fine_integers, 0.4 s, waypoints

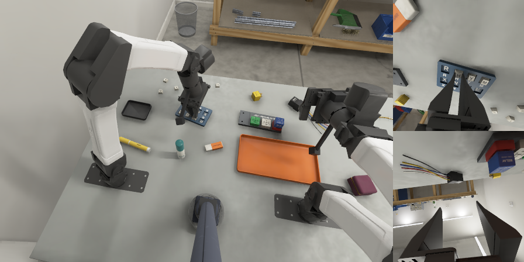R 358 -294 110, 89 8 -46, -12 99 -5, 75. L 327 95 24, 10 -18 -98, 25 96 -15, 14. Camera -93 12 629, 50 9 -86, 17 -99 0
35786,-29373,11009,-1524,20404,247,7500,32715,9500,2364,3741,29830,-2466,1389

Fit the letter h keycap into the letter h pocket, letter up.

35787,-29368,11010,-1526,20404,248,7500,32731,9440,2368,3745,29823,-2506,2886
